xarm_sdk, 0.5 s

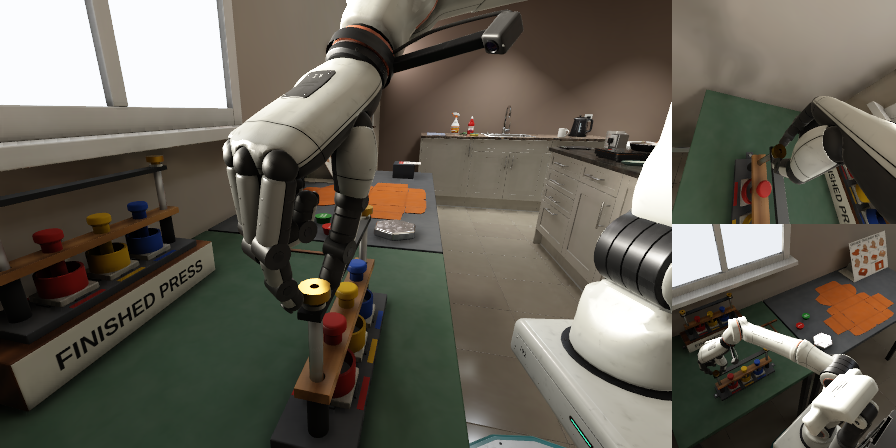R 541 191 192, 1 0 -100, 67 75 0, 12, tips 20 44 177, 22 91 178, 9 63 98, -14 59 88, -31 57 79. Base. Camera 509 453 337, 4 -94 -33, -100 -4 0
arm.set_servo_cartesian([541.3, 190.5, 192.3, 179.8, 0.3, 138.2])
arm.set_gripper_position(76)
arm.move_thumb(19.6, 43.6, 177.2)
arm.move_index(21.7, 91.3, 178.0)
arm.move_middle(9.4, 62.9, 98.2)
arm.move_ring(-13.8, 58.7, 87.6)
arm.move_little(-30.9, 57.4, 78.9)
base.move(0.0, 0.0, 0.0)

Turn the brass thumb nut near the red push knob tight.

arm.set_servo_cartesian([541.3, 190.9, 192.4, 179.8, 0.3, 138.2])
arm.set_gripper_position(17)
arm.move_thumb(0.5, 51.2, 176.7)
arm.move_index(41.0, 84.6, 177.5)
arm.move_middle(9.4, 62.8, 97.4)
arm.move_ring(-13.9, 58.8, 87.1)
arm.move_little(-30.6, 57.4, 78.8)
base.move(0.0, 0.1, 0.0)
